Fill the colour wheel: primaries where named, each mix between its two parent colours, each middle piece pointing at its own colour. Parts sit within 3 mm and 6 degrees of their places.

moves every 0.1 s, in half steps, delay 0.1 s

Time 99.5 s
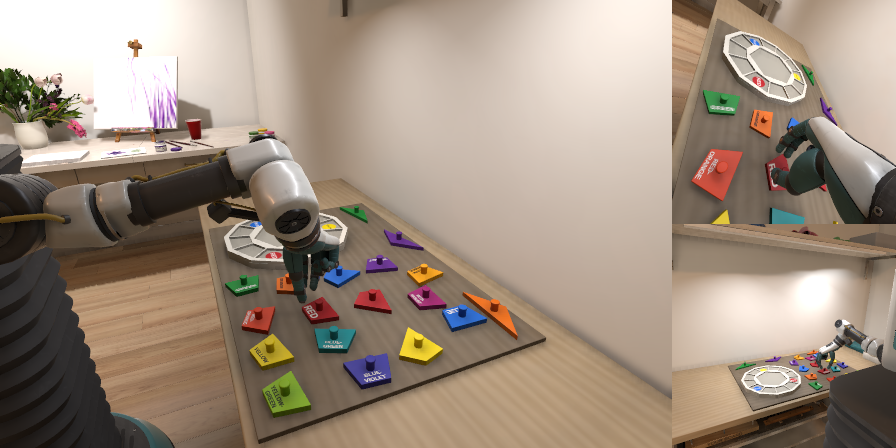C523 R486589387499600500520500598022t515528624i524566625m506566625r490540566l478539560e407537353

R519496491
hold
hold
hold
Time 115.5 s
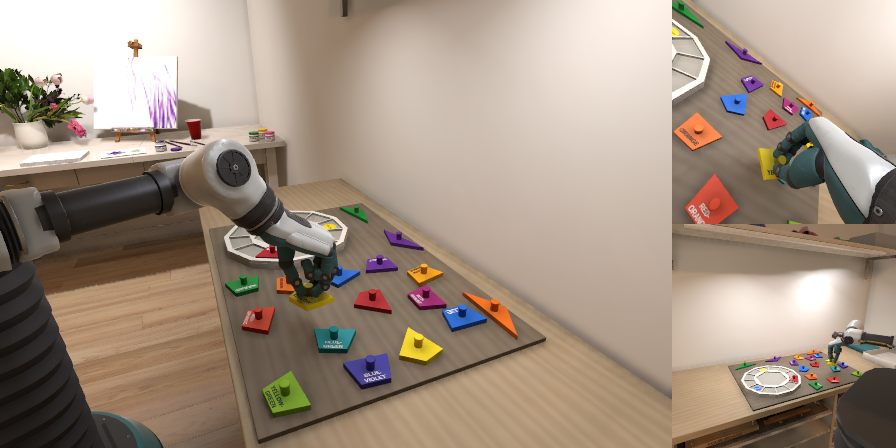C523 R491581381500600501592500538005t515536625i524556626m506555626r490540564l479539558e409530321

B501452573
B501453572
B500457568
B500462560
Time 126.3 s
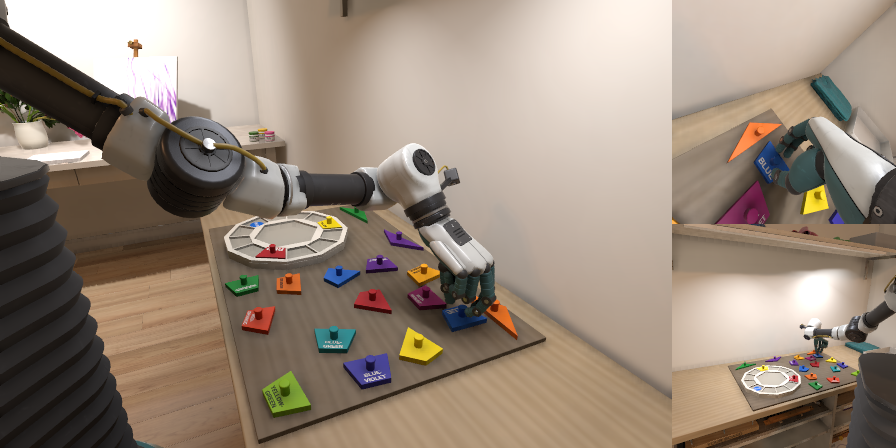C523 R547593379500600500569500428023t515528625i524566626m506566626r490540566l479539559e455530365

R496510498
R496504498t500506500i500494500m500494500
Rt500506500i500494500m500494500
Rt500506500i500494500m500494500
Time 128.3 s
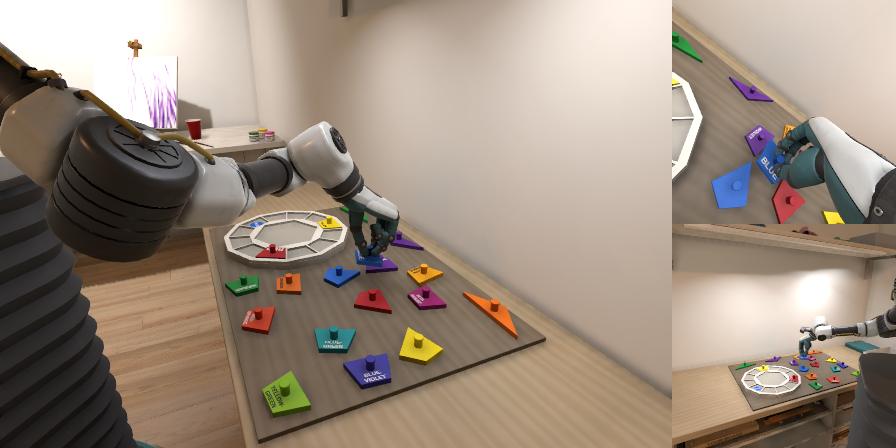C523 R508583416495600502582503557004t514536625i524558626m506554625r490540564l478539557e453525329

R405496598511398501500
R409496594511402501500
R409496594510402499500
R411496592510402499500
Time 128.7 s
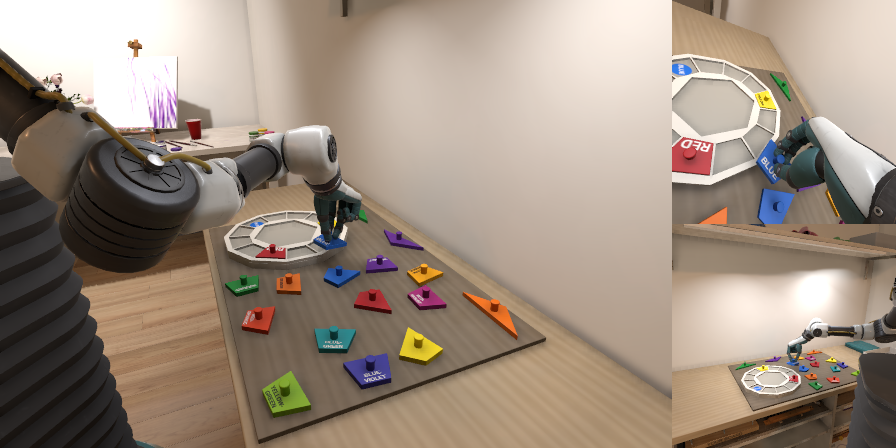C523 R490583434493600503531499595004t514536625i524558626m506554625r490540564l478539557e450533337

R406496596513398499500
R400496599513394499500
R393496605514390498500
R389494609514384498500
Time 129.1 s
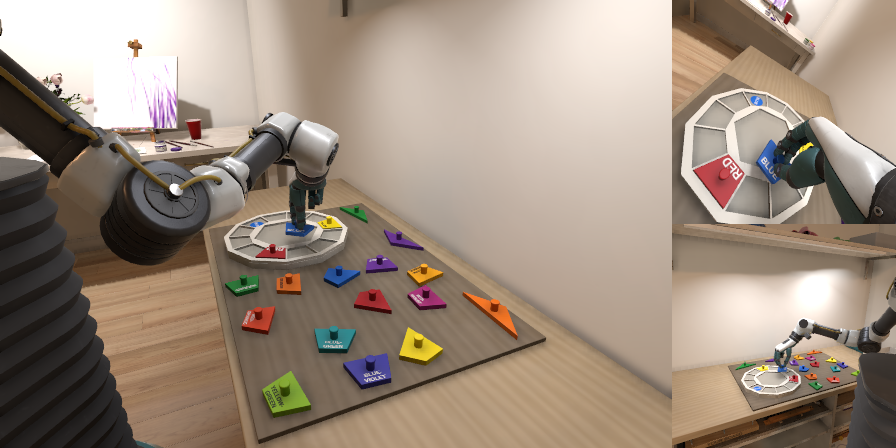C523 R472583452491599505465492593004t514536625i524558626m506554625r490540564l478539557e444542361

R389494609516384497500
R392494604514386495500
R408494587513404497500
R426494568510424496500
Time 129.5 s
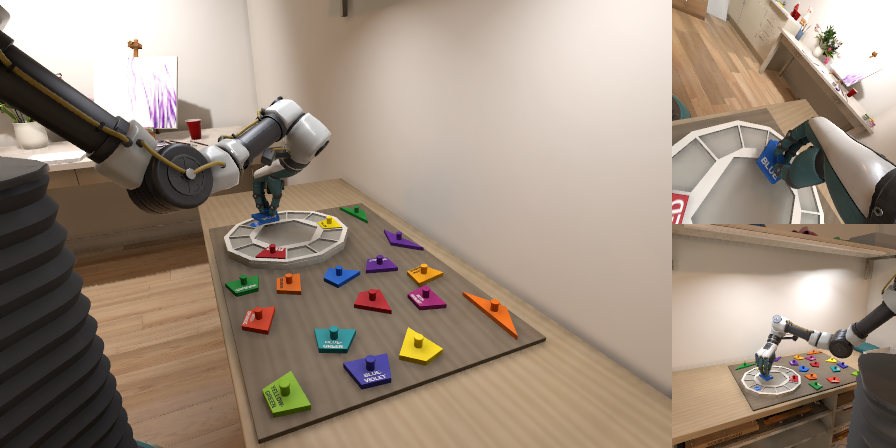C523 R453583472489599507412487546004t514536625i524558626m506554625r490540564l478539557e433538397

R454500541507452496500
R472508520506472498500
R490514504501490499500
R496516501
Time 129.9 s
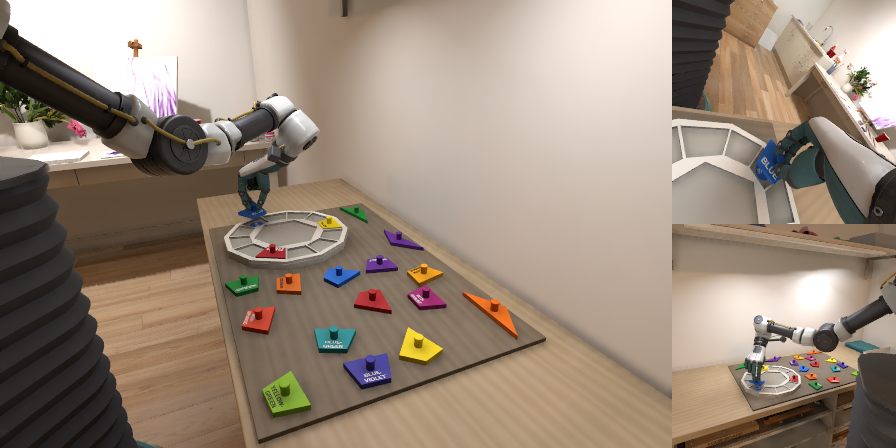C523 R446584477488599508404486524004t514536625i524558626m506554625r490540564l478539557e429531409

R497514500
R499510499
R499506499
hold
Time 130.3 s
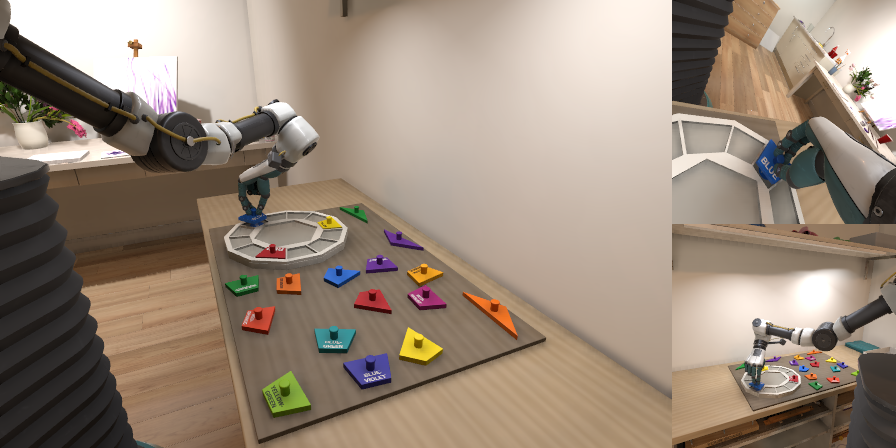C523 R446587477488599507404487524004t514536625i524558626m506554625r490540564l478539557e429531410

hold
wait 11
R500502500503506500500
R499508501506510500500
R499510501506510500500
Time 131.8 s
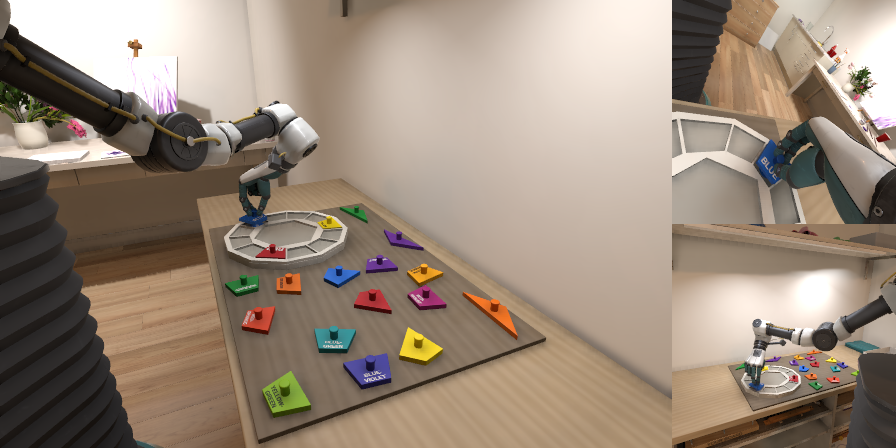C523 R447589478488599509405486527004t514536625i524558626m506554625r490540564l478539557e429532408

R497506500
R502502496
R505502493499500499500
R500502497494500490500
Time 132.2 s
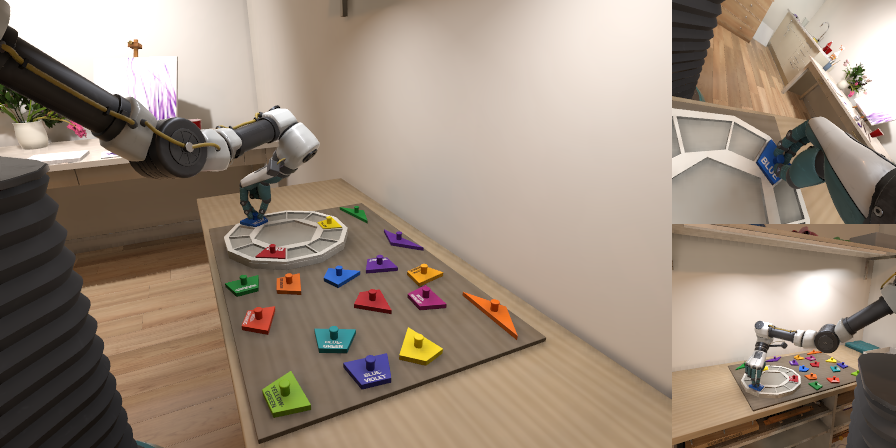C523 R447590477488599511405486529004t514536625i524558626m506554625r490540564l478539557e429533407

R494504502487500482500
R491502502487500482500
hold
R496498498
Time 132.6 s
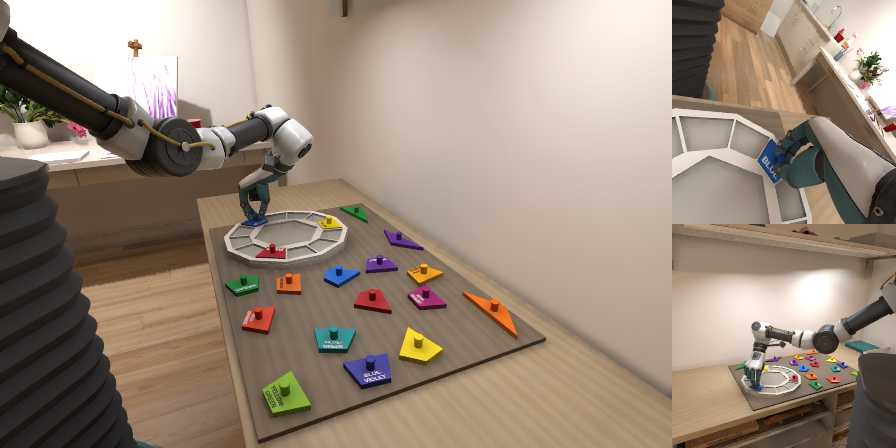C523 R447591478497600504404496529004t514537624i524558626m506554625r490540564l478539557e426533409

hold
hold
R499496499t501502500i499498500
R499494499t501500500i500499500
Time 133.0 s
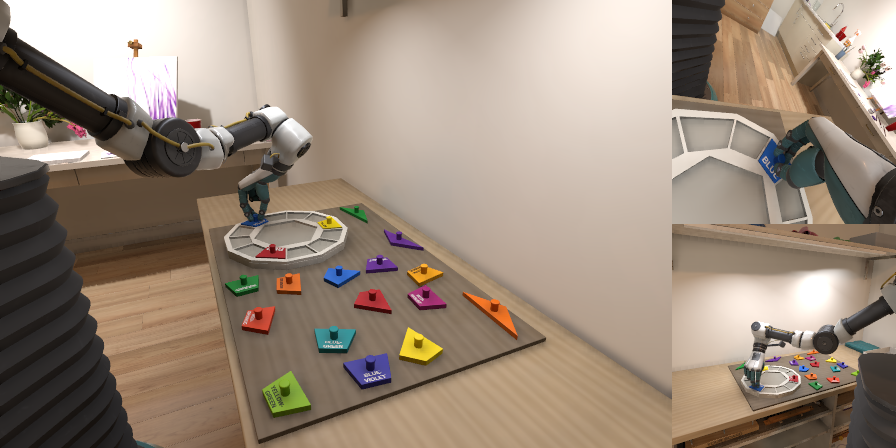C523 R447591478497600504404496529004t514537624i524558626m506554625r490540564l478539557e426533410

Rt500498500i500502500m500502500
R499492499t500495500i500504499m500505500
R497488497t500490499i500510499m500512500r500500501l500500501
R496480498t501493500i499507499m500510500
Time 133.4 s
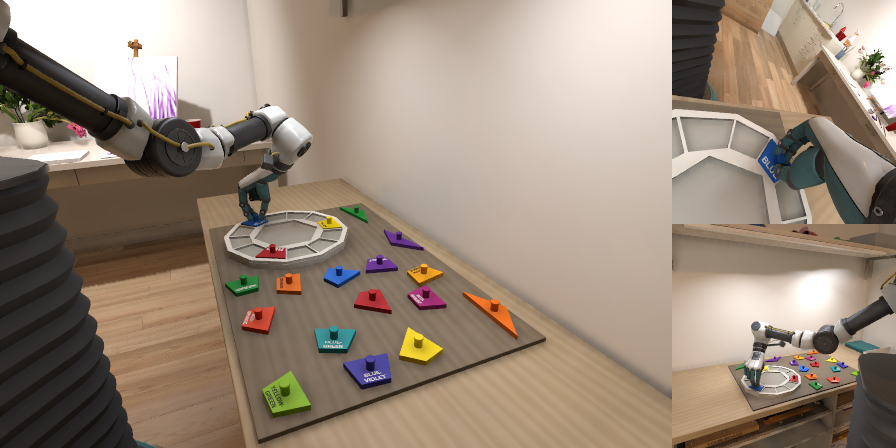C523 R447590478497600504404496529014t514532624i524563626m506559625r490540564l478539557e426533409

R496472498i499503500r500500502l500500502
R499468499l501500501
R501468492500506500500i500499500l501500501
R501472480500516500500
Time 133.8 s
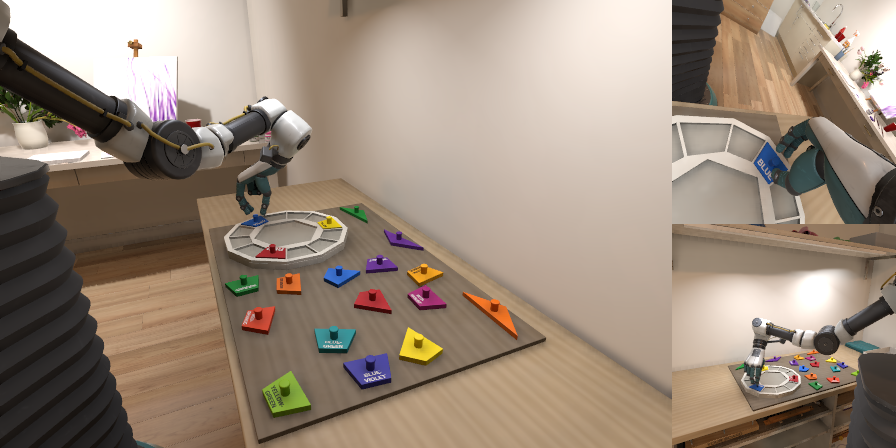C523 R447585477498600504405496530023t515528625i523566626m506566625r490540566l479539559e426534408

R501482459499534501500
R502490439499550501500
R505498421497564503500
R505498410497572503500
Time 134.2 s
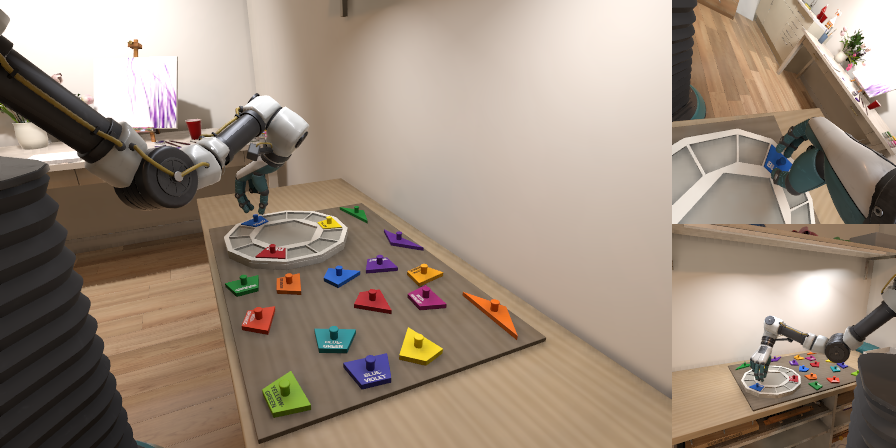C523 R448583468498600504417497556023t515528625i524566625m506566625r490540566l479539559e428546390

R506498401496582501500
R507498390496592501500
R507498384496598501500
R507498379497602503500
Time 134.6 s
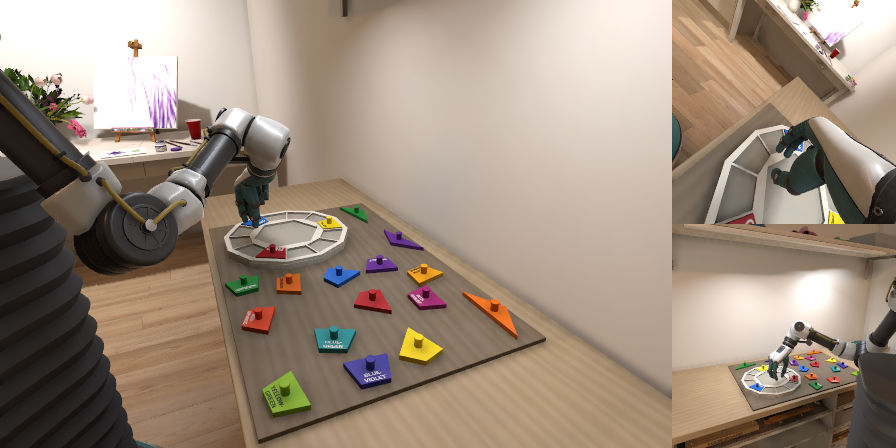C523 R450584448499600502461498592023t515528625i524566625m506566625r490540566l479539559e430551355

R507496381499600501500
R507496384497598500500
R508498386497598500500
R510498390497596500500
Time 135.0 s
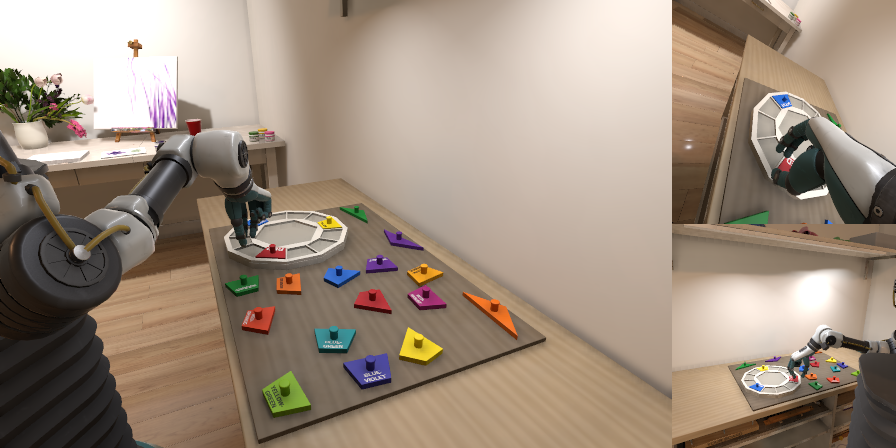C523 R451583425499600501523499597023t515528625i524566625m506566625r490540566l479539559e428544324

R511498397496588498500
R509500414497576497500
R508510442497552497500
R503520470496528498500
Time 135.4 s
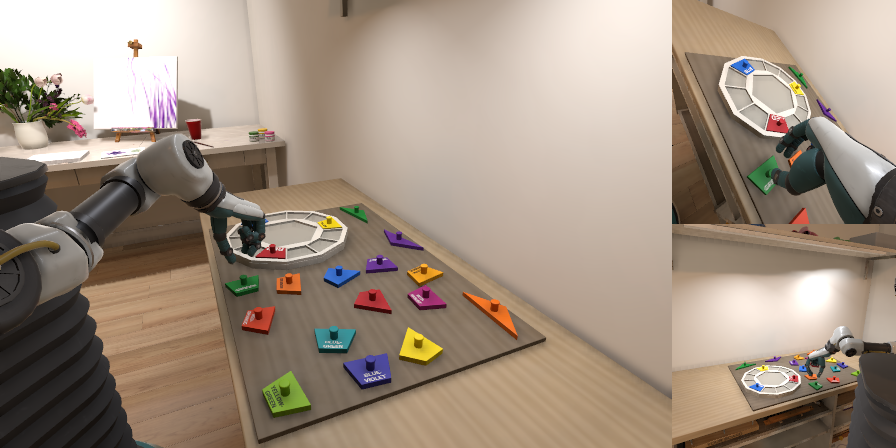C523 R453583409500600501566499575023t515528625i524566625m506566625r490540566l479539559e421540311

R502528490497510500500
R501528499
R501520501
R499510501
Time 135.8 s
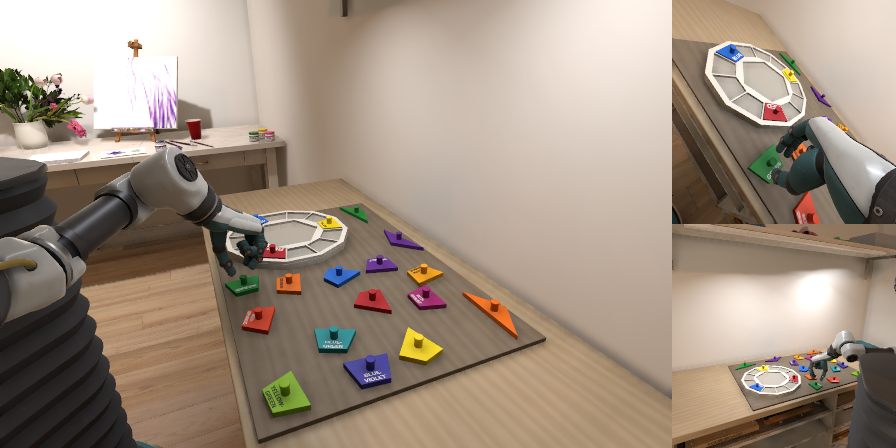C523 R453589407500600500569500572023t515528625i524566625m506566625r490540566l479539559e416542311

hold
hold
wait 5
R500500506
hold
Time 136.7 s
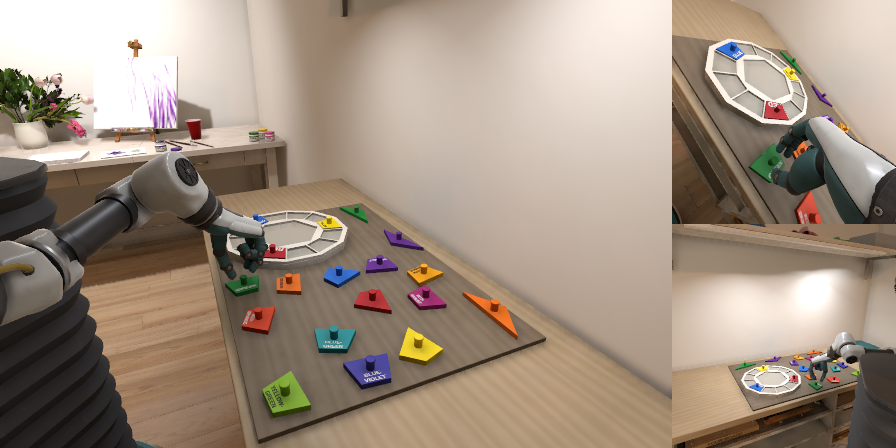C523 R453589407500600500569500572023t515528625i524566625m506566625r490540566l479539559e415543312

R500500506
hold
hold
R500500503
R498510504499502499500
